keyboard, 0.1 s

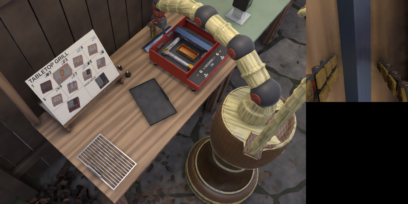R 34 1395 1296, 0 100 0, 73 0 -69, 80. Base. Camera 2218, 0 87 50, 100 0 0

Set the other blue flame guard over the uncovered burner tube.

> x40
